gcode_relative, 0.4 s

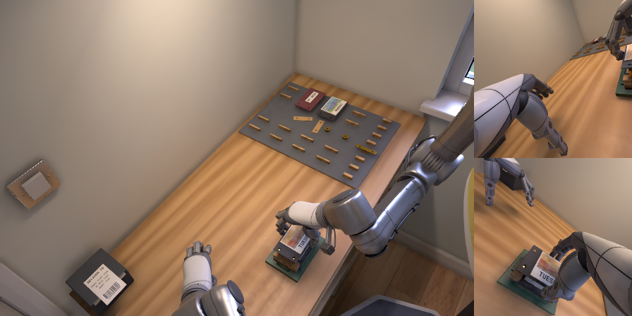R 421 -66 82, 2 -1 -100, 95 -30 2, 66, tips 12 9 134, 26 92 136, 7 92 135, -11 45 63. L 610 87 66, 5 -33 -94, -53 79 -31, 104, tips 9 10 133, 25 -112 135, 6 -113 135, -11 -113 131. Base. Camera 342 416 956, 28 -60 -75, -94 -33 -9

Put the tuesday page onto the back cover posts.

T1 G91 G1 X0.8 Y0.5 Z-3.3 A0.0 B0.0 C0.0 S51.9
